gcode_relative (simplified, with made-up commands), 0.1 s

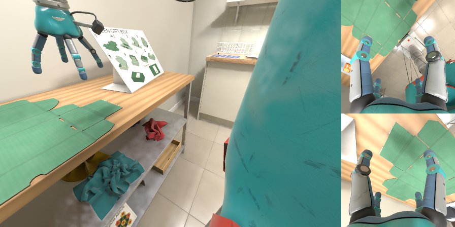R 556 -199 156, 18 4 -98, 10 99 6, 126, tips 0 -73 123, 72 0 123, 0 72 123, -72 0 123. L 418 -31 320, 0 0 -100, 0 -100 0, 126, tips 0 73 123, 73 0 123, 0 -73 123, -73 0 123. Base. Head -55 34. Camera 127 -73 225, 47 -68 -55, -82 -57 0

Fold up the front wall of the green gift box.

T1 G91 G1 X1.9 Y2.6 Z-1.1 A0.0 B-0.3 C0.3 S126.1
